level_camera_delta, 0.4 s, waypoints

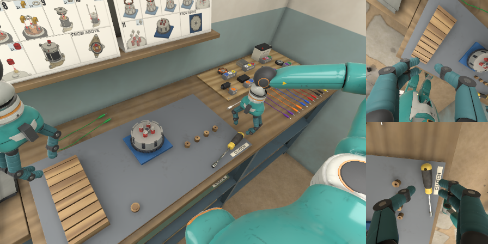R 302 578 543, 0 100 -1, 72 -1 -69, 47, tips 0 -32 145, 12 31 147, -12 31 146. L -272 400 231, 0 100 0, 39 0 92, 30, tips 0 24 145, 12 -23 147, -12 -23 147. Base. Camera 692, 7 73 68, 100 -9 0

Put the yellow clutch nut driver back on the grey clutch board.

R499466501500500500501t500500500i500500499m500500500 L500500500500500500499t500500500i500501500
